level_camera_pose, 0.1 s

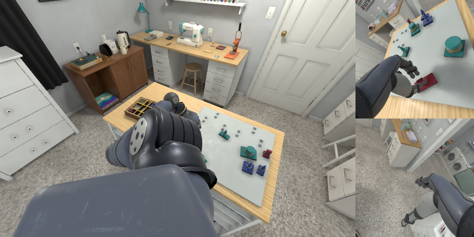R 459 248 -108, 0 100 0, 98 0 19, 96, tips 15 -12 123, 21 106 124, 4 106 125, -13 107 122, -28 104 102. L 73 607 490, 0 100 0, -100 0 10, 20, tips 15 -29 124, 24 -65 125, 6 -65 125, -10 -40 66, -22 -39 60. Base. Head 79 46. Camera 1541, 0 72 69, 100 0 0
R615562223500600500598500519096t500500500i500500500m500500500r500500500l500500500 L518652372500600500400500510020t500500500i500500500m500500500r500500500l500500500 B500500500 E500500

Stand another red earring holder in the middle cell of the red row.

L518653372t500499500i500501500
